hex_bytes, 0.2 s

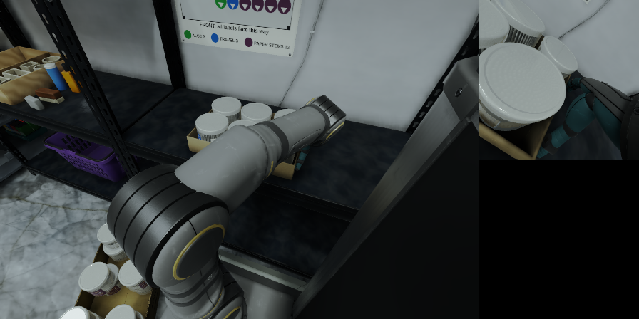R 171 416 441, -4 100 2, 41 0 91, 81, tips 12 -23 96, 17 102 96, 3 103 97. Base. Head -69 45. Camera 996, 0 71 71, 100 0 0

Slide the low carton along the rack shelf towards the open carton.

94F7F28168118467F9000800800800800800800800800800800800800800800
